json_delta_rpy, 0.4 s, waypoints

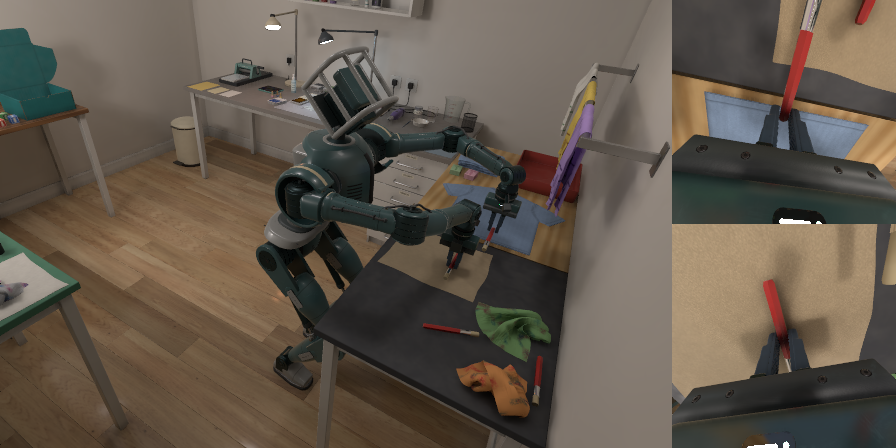R 454 72 774, 1 0 -100, 100 0 1, 15. L 529 270 836, 0 0 -100, -100 0 0, 15. Base. Camera 576 -1010 1592, -39 73 -57, 86 50 6

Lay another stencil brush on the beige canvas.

{"right": {"position": {"x": 0.1, "y": -0.1, "z": -0.1}, "rotation": {"roll": 0.1, "pitch": 0.0, "yaw": 0.0}, "grip": 0.27}, "left": {"position": {"x": 0.0, "y": 0.2, "z": -0.1}, "grip": 0.00}, "base": {"forward": 0.2, "left": 0.0, "turn_left": 0.0}}
